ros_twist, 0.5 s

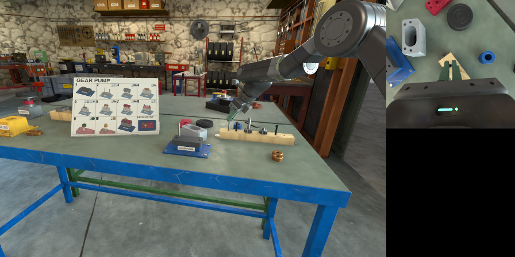R 717 458 94, 24 47 -85, 89 -46 0, 7. Base. Camera -157 395 367, 90 25 -36, 27 -96 2

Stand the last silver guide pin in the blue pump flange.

twist: {linear: {x: -0.134, y: 0.085, z: 0.104}, angular: {x: -0.01, y: 0.00, z: 0.24}}
gripper: {position: 0.000}
cmd_vel: {linear: {x: 0.000, y: 0.000}, angular: {z: 0.000}}
